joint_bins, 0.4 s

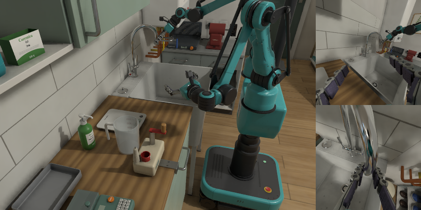R joints 11 23 119 17 51 154, 714 -252 537, 66 10 -74, 16 -99 0, 22. L joints 52 29 156 86 101 111, 448 303 552, 66 -75 -7, -68 -63 38, 116. Torso joints 162. Camera 234 1313 1089, 24 -79 -56, -96 -28 -2

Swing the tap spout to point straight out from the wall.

107 109 133 119 130 141 33 128 128 128 128 128 128 255 128
